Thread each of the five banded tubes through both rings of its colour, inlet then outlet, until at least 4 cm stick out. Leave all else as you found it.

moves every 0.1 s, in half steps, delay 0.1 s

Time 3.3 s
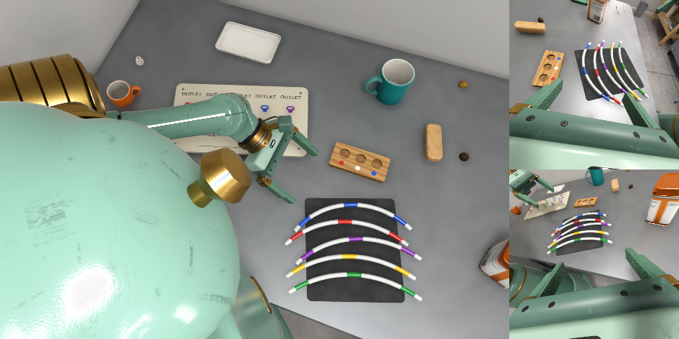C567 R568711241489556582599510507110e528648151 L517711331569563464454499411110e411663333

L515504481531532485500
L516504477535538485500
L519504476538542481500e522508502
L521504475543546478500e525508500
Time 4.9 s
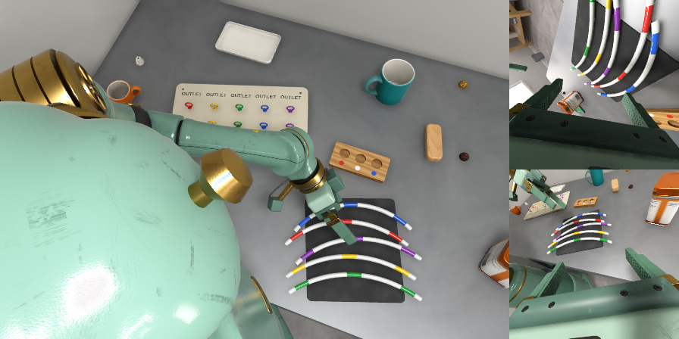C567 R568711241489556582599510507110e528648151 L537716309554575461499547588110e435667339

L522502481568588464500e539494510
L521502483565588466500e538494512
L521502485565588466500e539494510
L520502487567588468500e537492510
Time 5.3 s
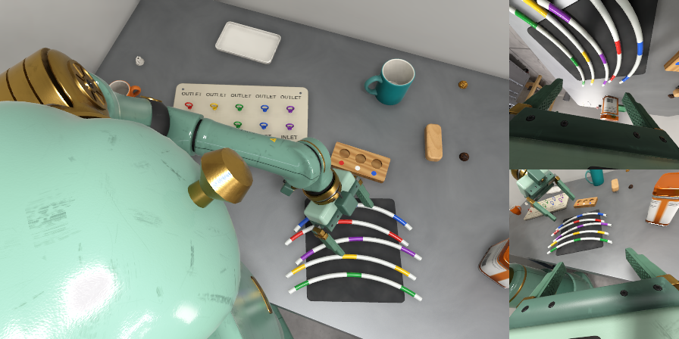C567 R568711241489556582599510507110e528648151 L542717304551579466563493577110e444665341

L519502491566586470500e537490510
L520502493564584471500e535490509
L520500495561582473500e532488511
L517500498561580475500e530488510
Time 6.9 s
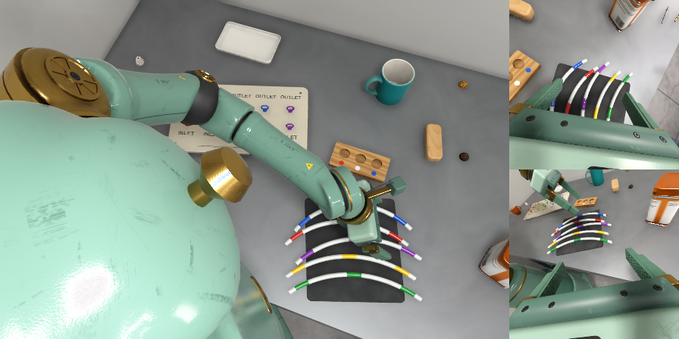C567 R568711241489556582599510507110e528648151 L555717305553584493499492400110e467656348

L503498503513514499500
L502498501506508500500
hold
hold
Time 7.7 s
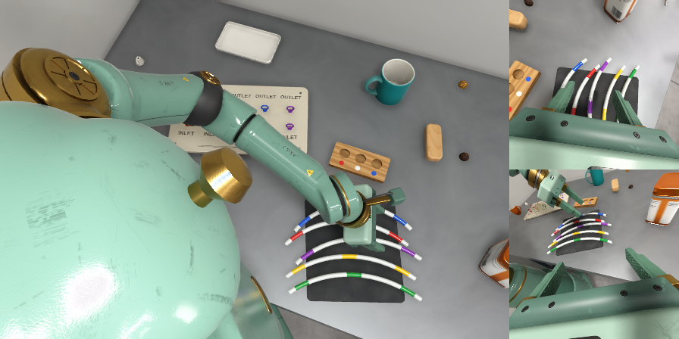C567 R568711241489556582599510507110e528648151 L555724305554584494489500401069e468656347

L495572497501502498467e498520468
L496554499e499516473
L498538499
L498524499
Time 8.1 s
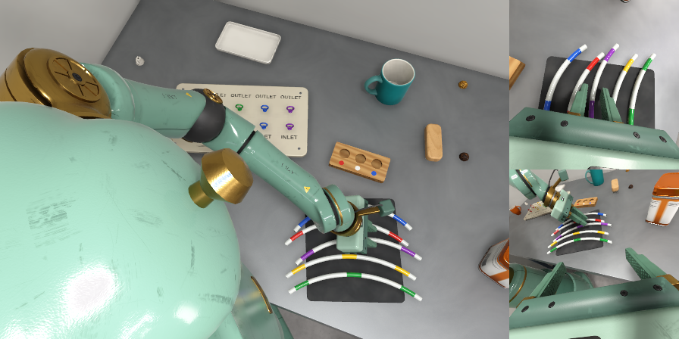C567 R568711241489556582599510507110e528648151 L554738305554584494488500401024e468660341

L498512499
hold
L500500500
L499500502500500500476
hold
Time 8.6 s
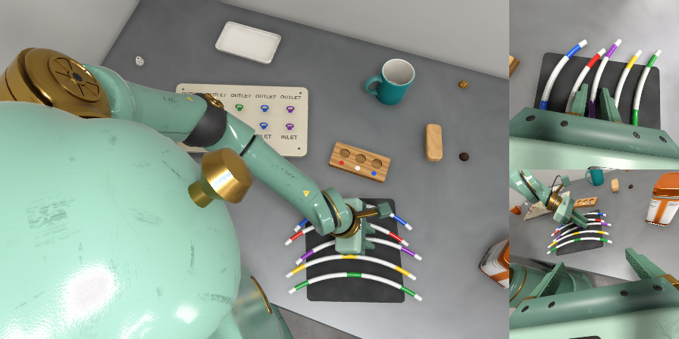C567 R568711241489556582599510507110e528648151 L554741305555584494488500401024e469661339

L500498500
hold
hold
hold
L500476500
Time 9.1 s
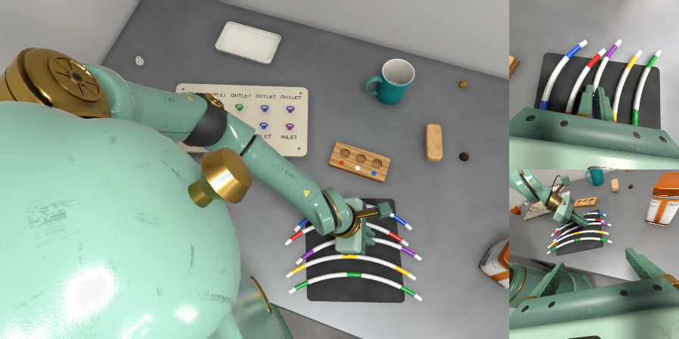C567 R568711241489556582599510507110e528648151 L554741305554584494488500401008e469661339

L500448500
L497420503
L494404507500498500500
L474410520500492500500
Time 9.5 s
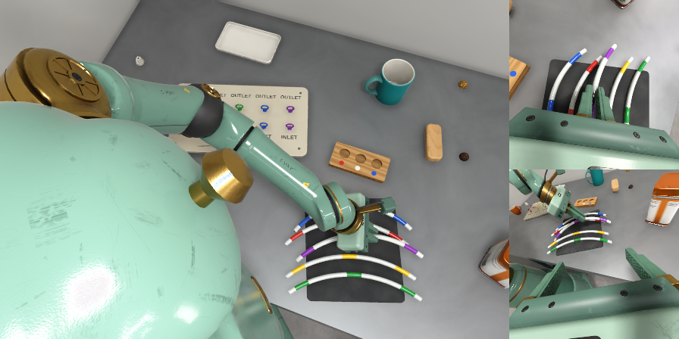C567 R568711241489556582599510507110e528648151 L554730305555584494488500401008e467658344

L451424535499484498500
L431454550499478496500
L417480561502474494500e409498531
L412494565502474494500e404496526
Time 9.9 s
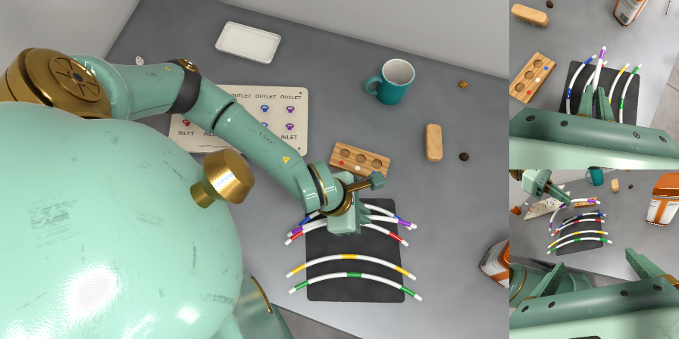C567 R568711241489556582599510507110e528648151 L545715312556583499498500400008e457655354

L412500565502472494500
L410502565502472494500
L410502565502472494500
L410500567502474494500
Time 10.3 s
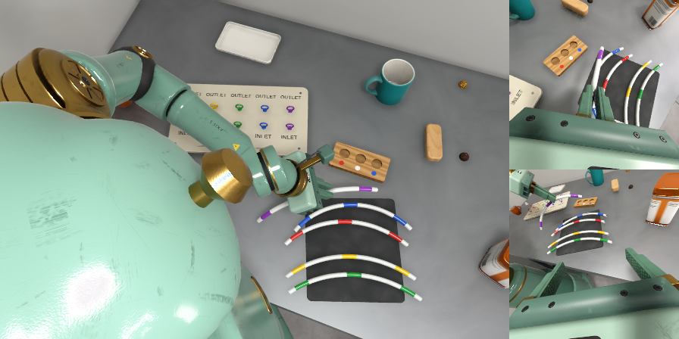C567 R568711241489556582599510507110e528649151 L526714326559580511518500402008e436653360

L410500567503474495500
L410502565503474495500
L411504563501474496500
L413510562501480496500
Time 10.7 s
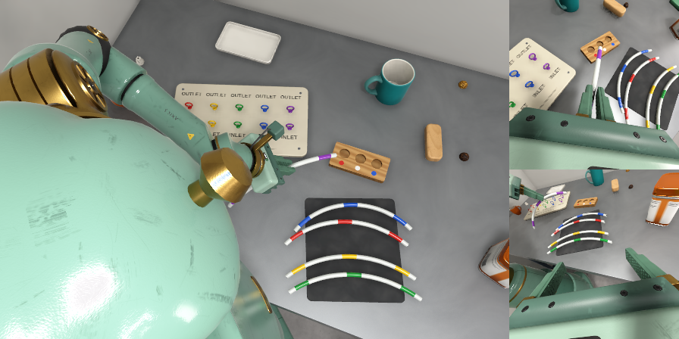C567 R568711241489556582599510507110e528649151 L507714340559578524537500407008e419644364

L421518554501484498500
L453530529501478498500
L489540501500470500500
L512552487502468501500
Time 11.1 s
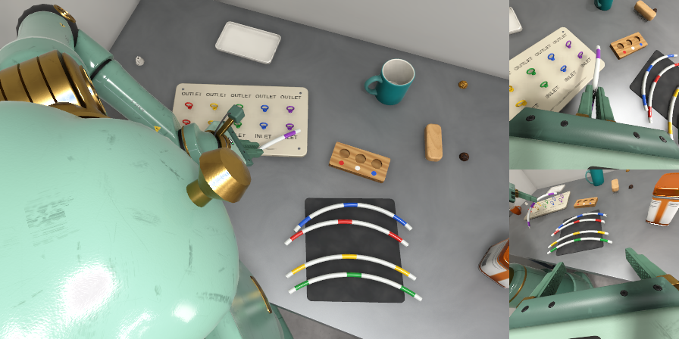C567 R568711241489556582599510507110e528649151 L491718350556576532551499414008e410637366

L519560484502474501500
L515562490500482500500
L510556494500490500500
L505542497
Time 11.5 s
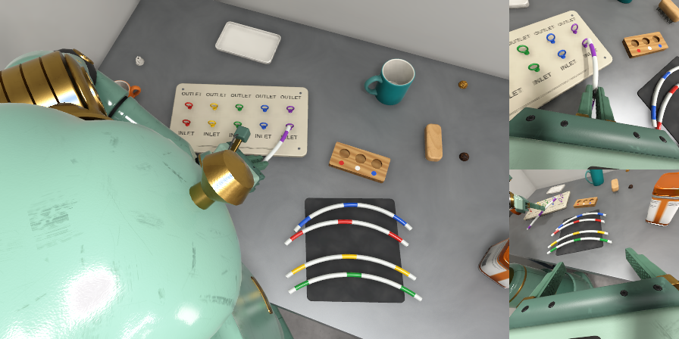C567 R568711241489556582599510507110e528649151 L494730348549576543566500425008e414651355

L503526497499498502500
L501512498
hold
L500500500
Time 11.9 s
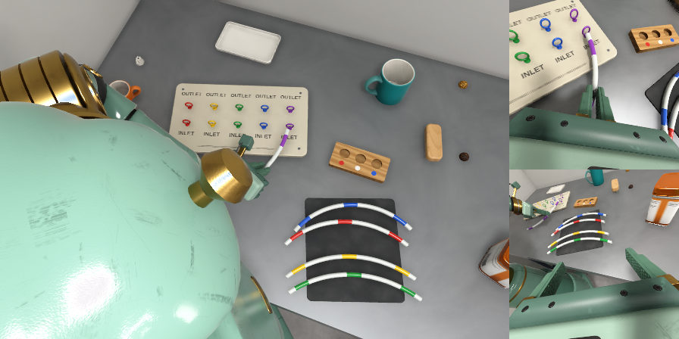C567 R568711241489556582599510507110e528649151 L495737348547576544568500427008e416655352

hold
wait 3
L505500503498496499500
L512500507498492501500
L516500510498492501500
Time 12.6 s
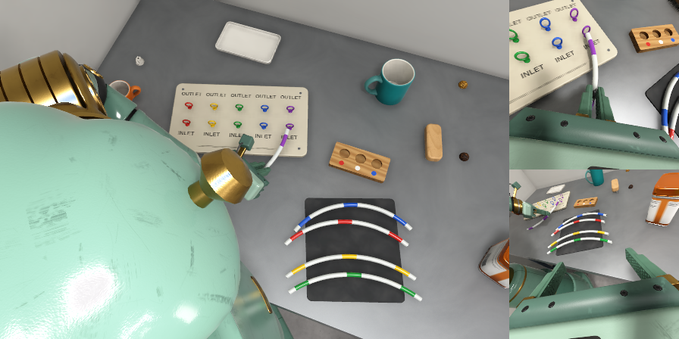C567 R568711241489556582599510507110e528649151 L496737348547577544569500427008e417655351

L515500512500490500500
L512500516500490500500
L512498516500488500500
L515498521500486500500
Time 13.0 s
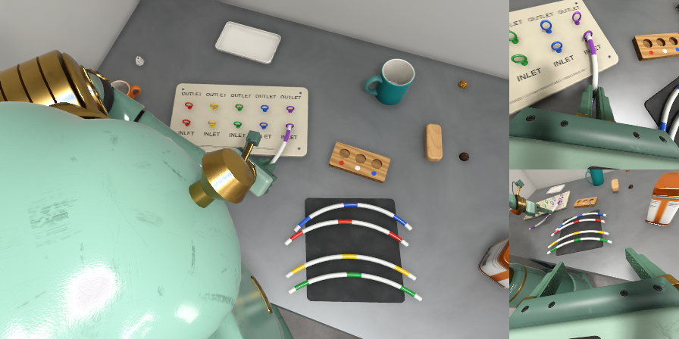C567 R568711241489556582599510507110e528649151 L499737351543577547574500433008e419657350

L518498526500482500500
L520498526499482502500
L518498526499482502500
L515498523500484500500
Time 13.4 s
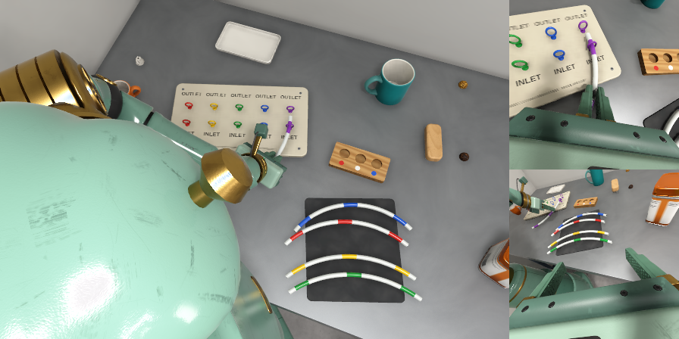C567 R568711241489556582599510507110e528649151 L503737356537578551581500442008e423659349

L512498524500484500500
L512498524498484499500
L515496529498484499500
L514496533498480501500
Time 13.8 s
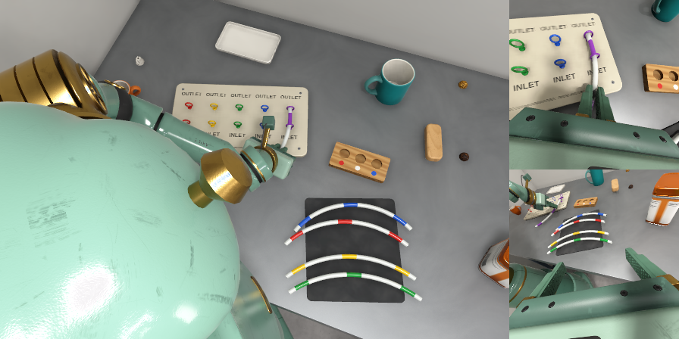C567 R568711241489556582599510507110e528649151 L506737361530578555588500452008e427661347

L515498535498478501500
L513498537498478501500
L510496534498480501500
L506496524498486501500
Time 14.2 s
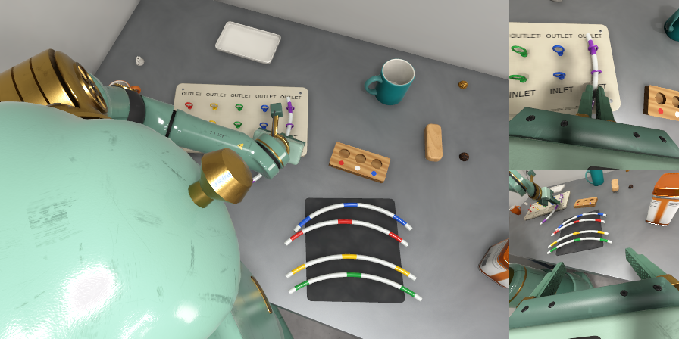C567 R568711241489556582599510507110e528649151 L509736368521579557594500466008e433663346

L504498516498490499500
L502500509
hold
hold
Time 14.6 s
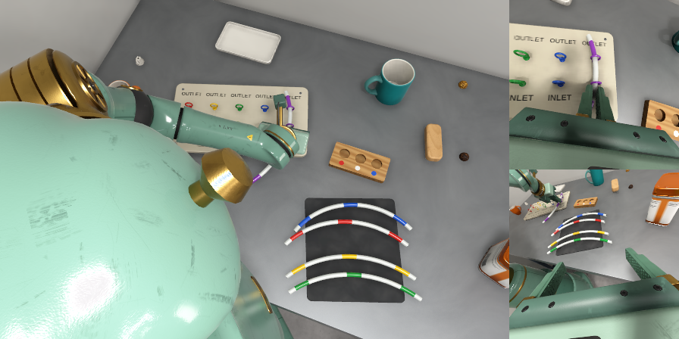C567 R568711241489556582599510507110e528649151 L510736373516580558597499474008e435663346

L500498500500500500522
hold
hold
hold
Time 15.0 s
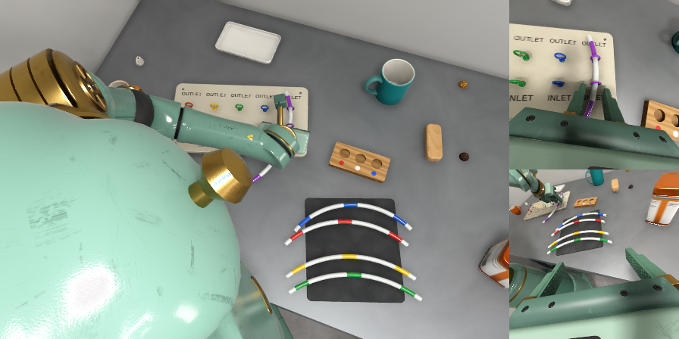C567 R568711241489556582599510507110e528649151 L510736373516580558597499474030e436663346

L499496498
L497474495
L499450489500502500500
L505440481499514502500
L515444473499526502500
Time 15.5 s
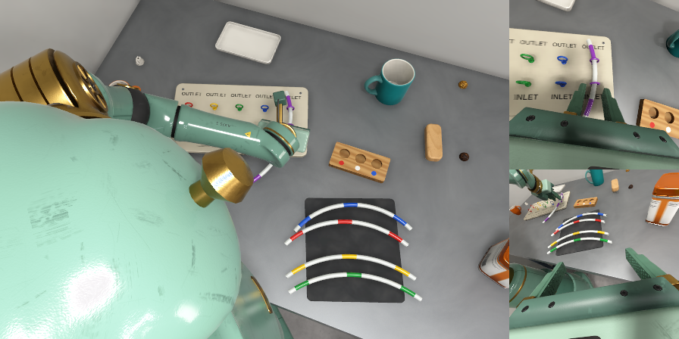C567 R568711241489556582599510507110e528649151 L510730371516580558596499473030e433663346

L522462471499534502500
L526482472499536502500
L528492474499538502500
L527496476499538502500
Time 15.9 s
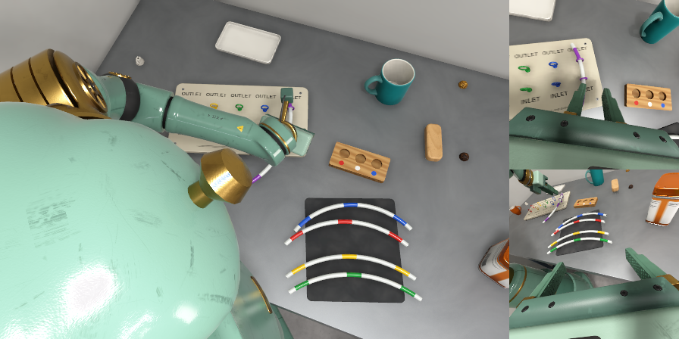C567 R568711241489556582599510507110e528649151 L514722365528581552588501452030e431659351

L525500476498538501500
L526500474498538501500
L526500474499538502500
L528498474498538499500
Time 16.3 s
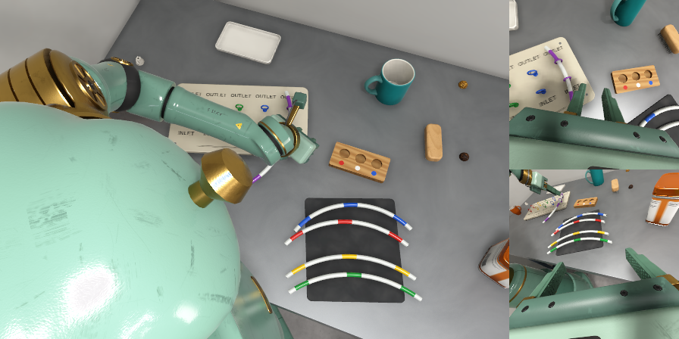C567 R568711241489556582599510507110e528649151 L520722360540582542571501429030e432656356

L526498474498538501500
L524500473498538501500
L524500473498538501500
L523498475499538502500
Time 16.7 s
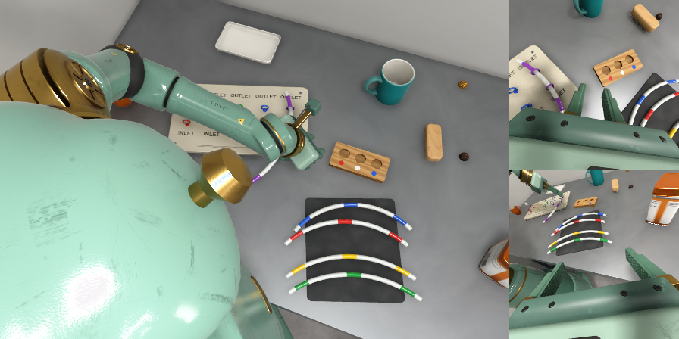C567 R568711241489556582599510507110e528649151 L525722354549582528548501412030e434652360

L524500473499538502500
L524500471498538501500
L527500470498538501500
L527500468498538501500
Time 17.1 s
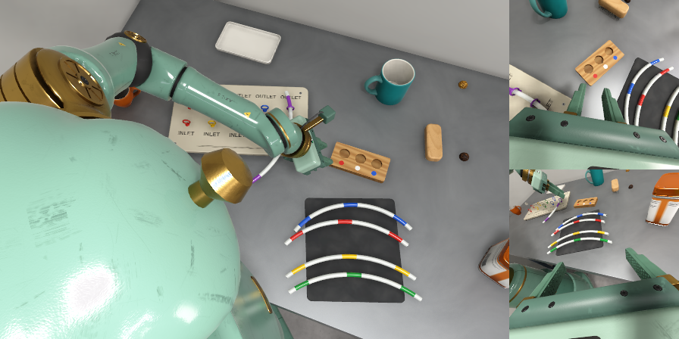C567 R568711241489556582599510507110e528649151 L531722348554583513522501402030e438649364

L533504461498538501500
L539506455499538502500
L552512444499530502500
L561518436498518501500
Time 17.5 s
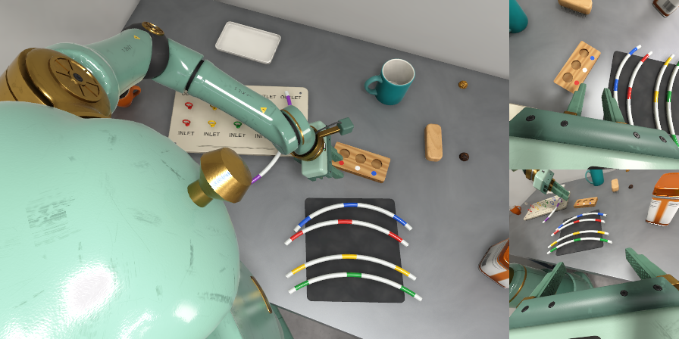C567 R568711241489556582599510507110e528649151 L538723340555584497493501400030e447647365

L558520439498508499500
L546518450500504500500
L532512467
L520506479
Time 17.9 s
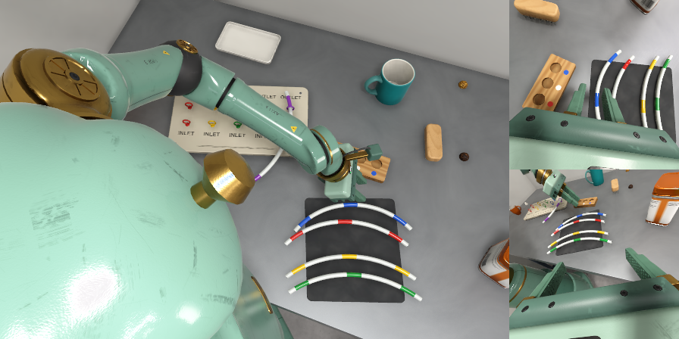C567 R568711241489556582599510507110e528649151 L550727328554584491484500401030e460651358

L509502490
hold
hold
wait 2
L498520501
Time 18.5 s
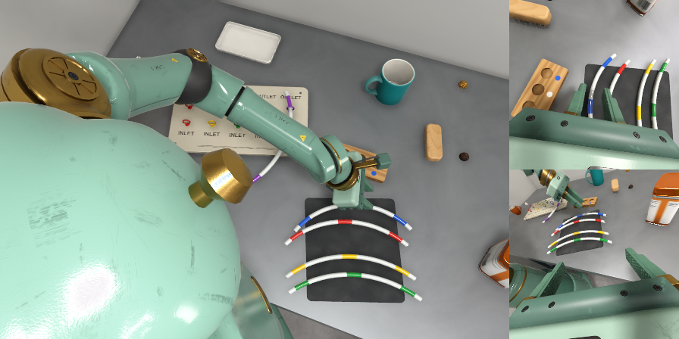C567 R568711241489556582599510507110e528649151 L553728325554584491484500401030e463652356

L498540501
L498546499
L498542499
L500534500
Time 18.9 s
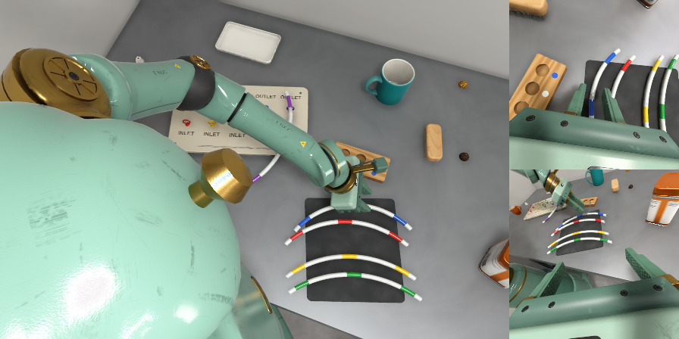C567 R568711241489556582599510507110e528649151 L553735325554584491484500401030e465654353

L500522500
hold
hold
hold
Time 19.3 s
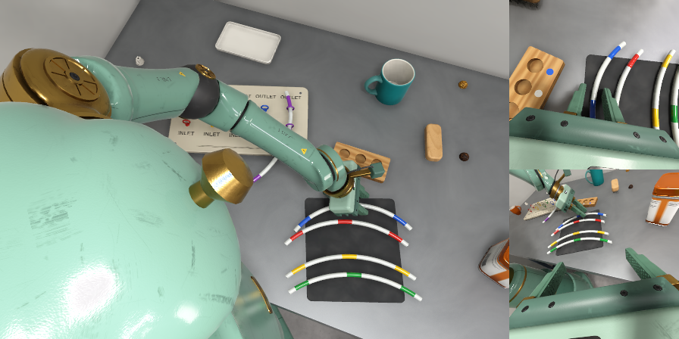C567 R568711241489556582599510507110e528649151 L553740325554584491484500401030e466655350

L500500500500500500470
hold
hold
hold
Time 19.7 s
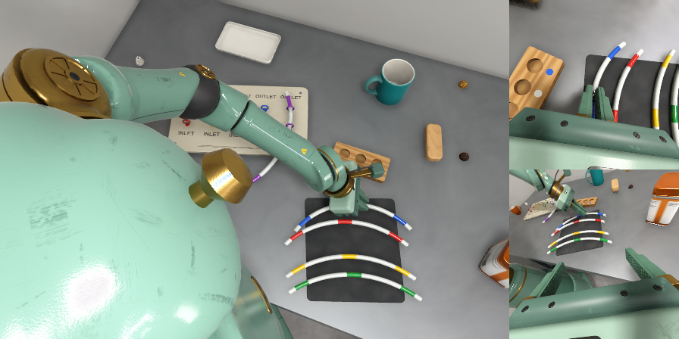C567 R568711241489556582599510507110e528649151 L553740325554584491484500401008e466655350

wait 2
L498476499
L498448499
L500420500e479482532
L500402500500498500500e480476536
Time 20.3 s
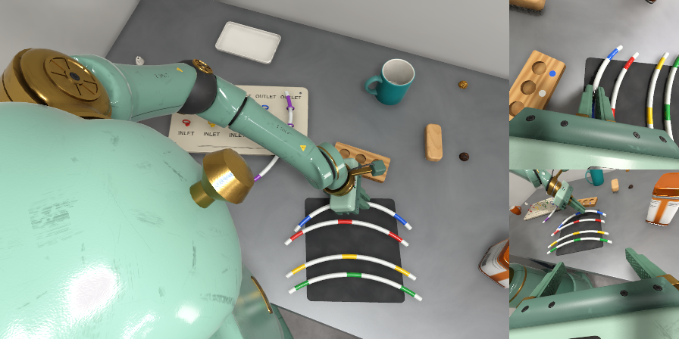C567 R568711241489556582599510507110e528649151 L552735325554584492484500401008e464654353

L493396504
L479400509501496498500
L451422520499490498500
L423448531499486496500
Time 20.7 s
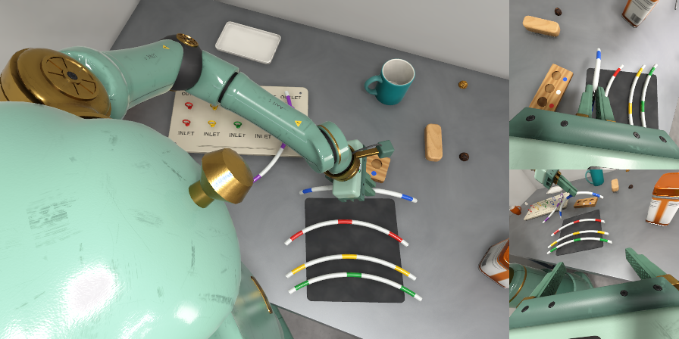C567 R568711241489556582599510507110e528649151 L550714326555584493486501401008e459648362

L407474539499484496500
L400492541501482496500
L398502541501480496500
L400504541501480496500
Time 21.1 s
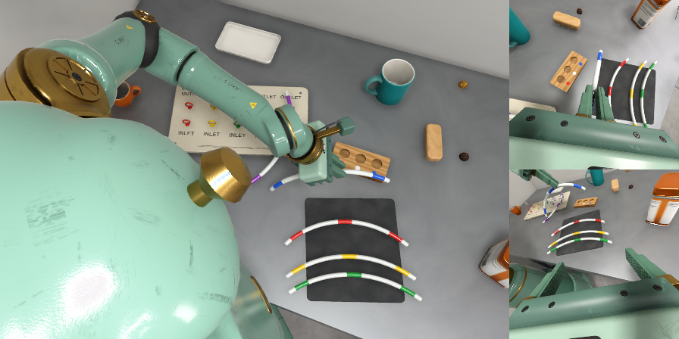C567 R568711241489556582599510507110e528649151 L532706334558582499498501400008e441642369

L397502543499482496500
L397500543500482494500
L398500541502480494500
L400500541501480496500
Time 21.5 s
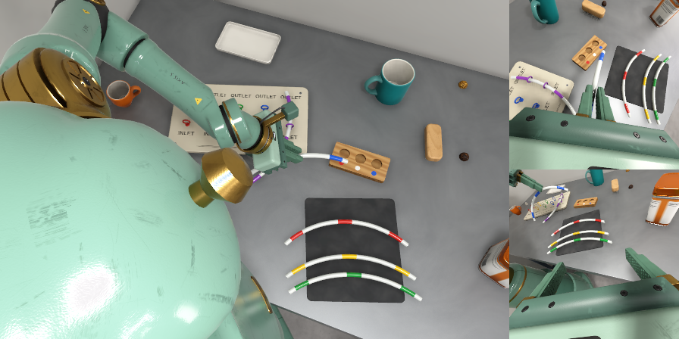C567 R568711241489556582599510507110e528649151 L510706342560580507512500401008e421633372

L400500541501482496500
L400502541502482494500
L400510541501484496500
L403520536501486496500
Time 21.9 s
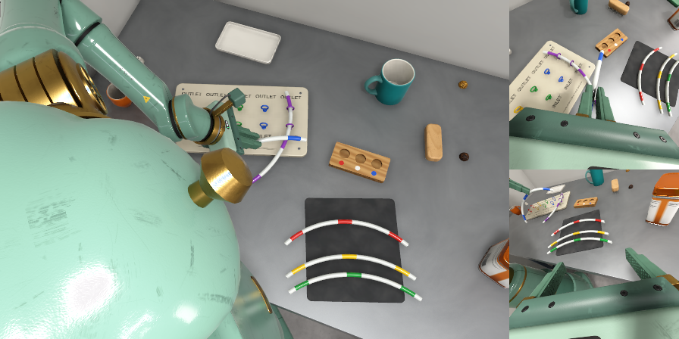C567 R568711241489556582599510507110e528648151 L489706351561577517526500403008e408619374

L424536521501484498500
L449550503501480498500
L484556483500476500500
L512556472500472500500
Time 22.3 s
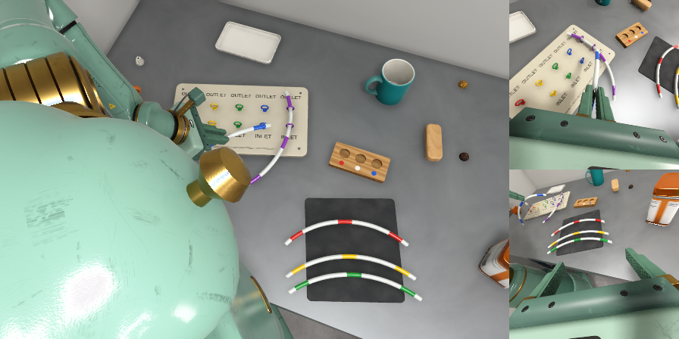C567 R568711241489556582599510507110e528648151 L472714356560576524538500407008e404617372

L522560473499476502500
L520562480499482502500
L513560489500488500500
L508556492500494500500
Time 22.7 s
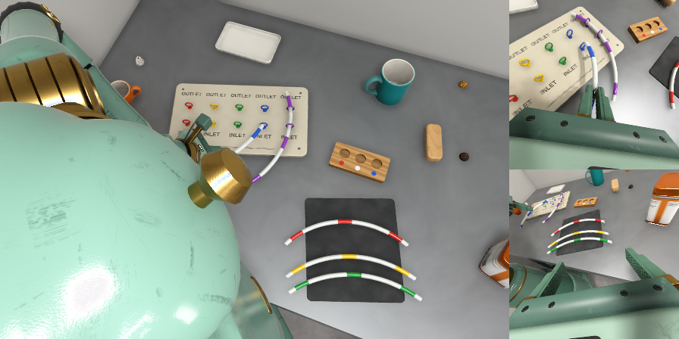C567 R568711241489556582599510507110e528648151 L475727351554577534553500415008e405635364

L503542495500496500500
L503528497
L502514499
hold
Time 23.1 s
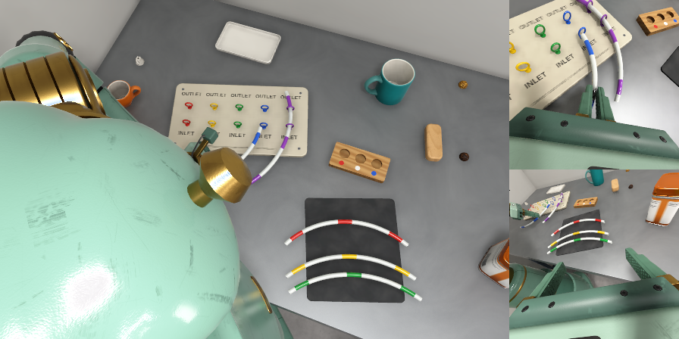C567 R568711241489556582599510507110e528648151 L477737350553576536556500417008e406643359

hold
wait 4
L505498505500498500500
L510498511499496502500
L515498512499494502500
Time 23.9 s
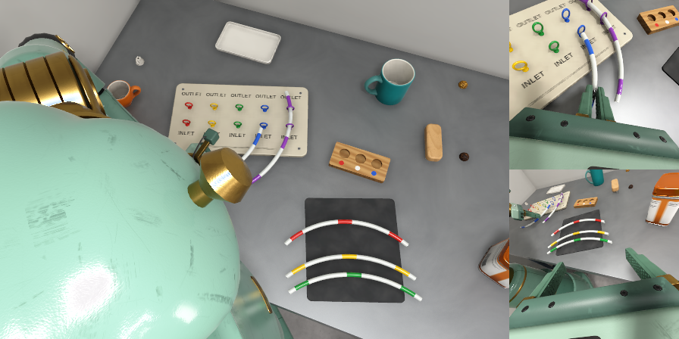C567 R568711241489556582599510507110e528648151 L477737350553577536557500418008e407643359

L516498510500490500500
L517498515500484500500
L518498517500482500500
L520498520500480500500
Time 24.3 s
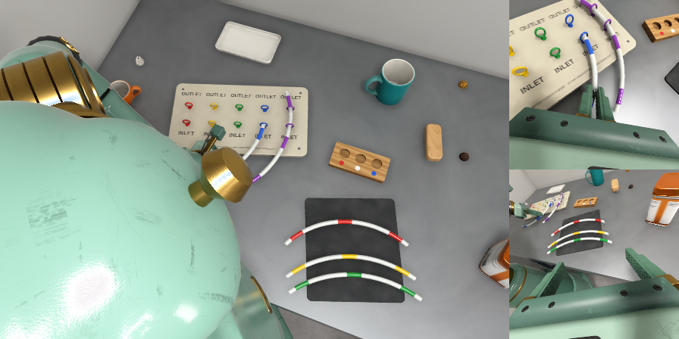C567 R568711241489556582599510507110e528648151 L481737353550577540563500422008e409645358

L521498522500480500500
L521498522499478502500
L519498524499478502500
L517498521500480500500
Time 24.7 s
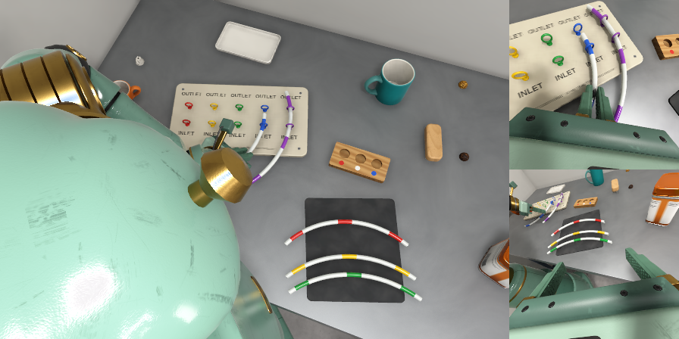C567 R568711241489556582599510507110e528648151 L485737358543577547574500432008e411649356

L515498521500482500500
L515498523498480501500
L517496529498478501500
L518496534498474501500
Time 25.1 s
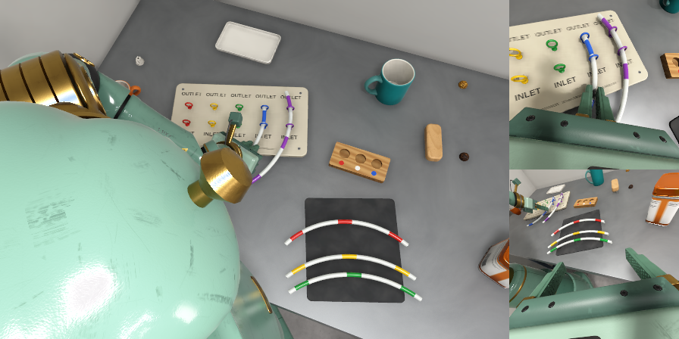C567 R568711241489556582599510507110e528648151 L489736363535578552583500444008e415652354

L517496536498472501500
L514496533498476501500
L511498528498480501500
L507498520498484501500
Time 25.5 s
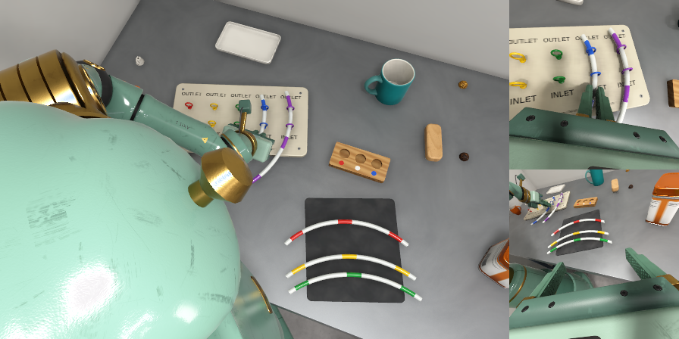C567 R568711241489556582599510507110e528648151 L493736370524579556592500461008e419655353

L505498514498490499500
L501498504498496499500
L499498502500498500500
hold
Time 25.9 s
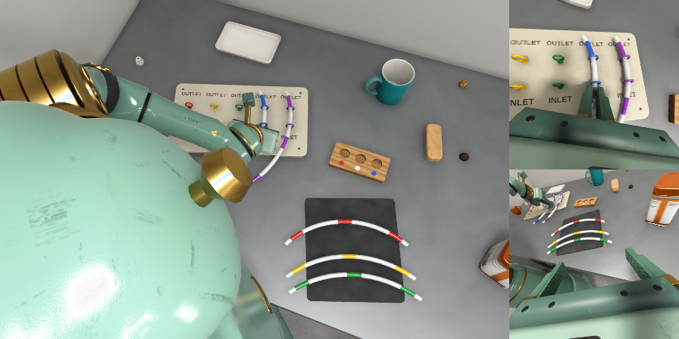C567 R568711241489556582599510507110e528648151 L494736373519580556595500468008e421656353

hold
L500500500
L500500500500500500522
hold
hold
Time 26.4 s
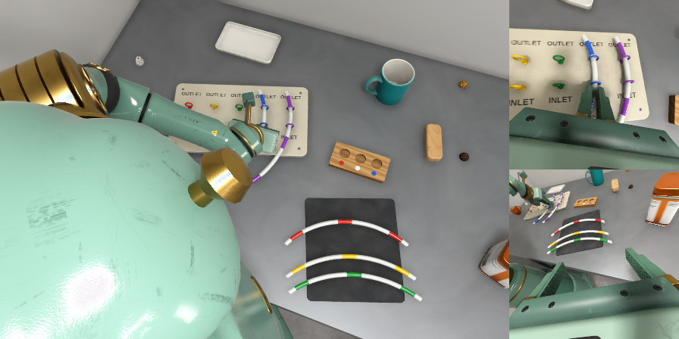C567 R568711241489556582599510507110e528648151 L494736374519580557595500469022e422656352

hold
L500496500
L497476495
L497450487500502500500
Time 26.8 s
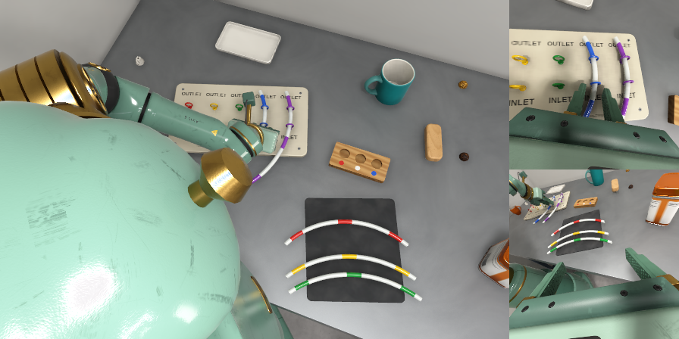C567 R568711241489556582599510507110e528648151 L494735373519580557595500469030e422656353

L508438469500510500500
L523440454499522502500
L534462443499532502500
L543484439499536502500
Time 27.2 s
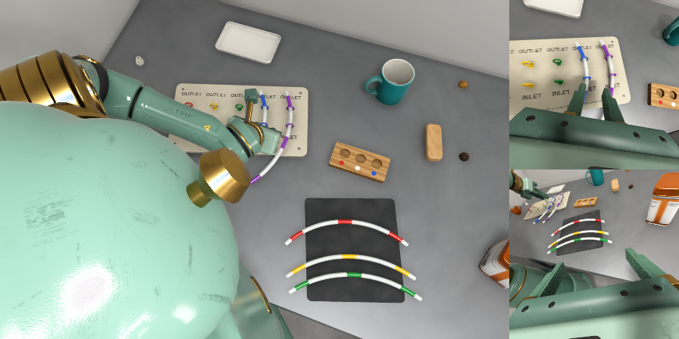C567 R568711241489556582599510507110e528648151 L497722366525580554591500458030e418653355

L546498438499538502500
L546500438499538502500
L546500436498538501500
L544500435498538501500
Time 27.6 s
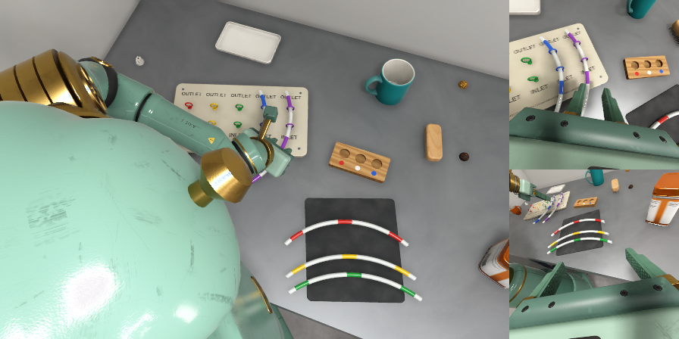C567 R568711241489556582599510507110e528648151 L506722352537581545576502435030e422655355

L544498437498540501500
L544498437498540501500
L544500437498538501500
L542500437500538500500
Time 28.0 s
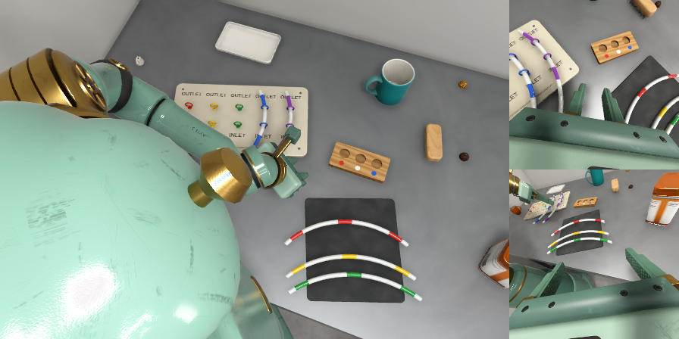C567 R568711241489556582599510507110e528648151 L516722339547582532554502416030e428656355

L542500435498538499500
L542500437498538501500
L542498437498538501500
L542498435498538501500
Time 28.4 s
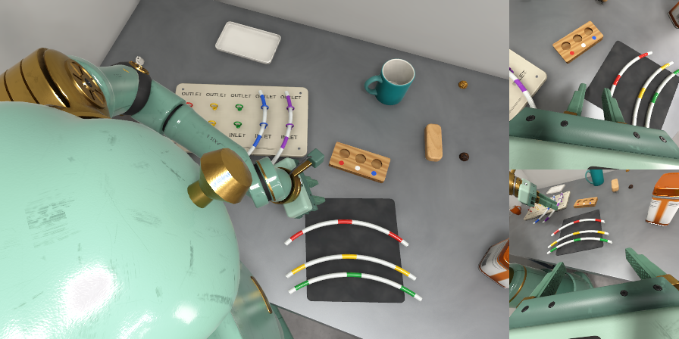C567 R568711241489556582599510507110e528648151 L525722325554583517528501404030e436657354

L540500434499538502500
L540500434499540502500
L544502427497538503500
L551506418497536503500
